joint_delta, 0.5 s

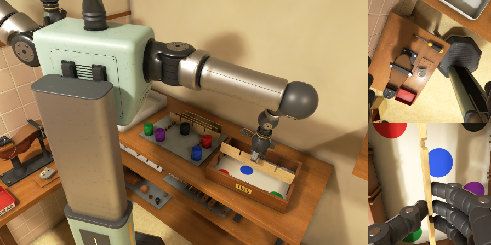R joints 92 108 -127 111 -48 -11 107, 272 -551 140, 15 2 -99, 94 -32 14, 0, tips 0 -9 144, 23 8 146, 0 8 146, -23 8 146. L joints -1 129 16 128 -73 38 -130, 371 371 508, 0 0 -100, 0 -100 0, 126, tips 0 76 145, 23 -74 147, 0 -74 147, -23 -74 147. Torso joints 927. Base. Camera -667 -413 951, 80 16 -58, 22 -97 4

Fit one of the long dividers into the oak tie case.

R445449484493563464526500t500527483i500484493m500484493r500484493 L498499500501501498502500 T502 B500500500
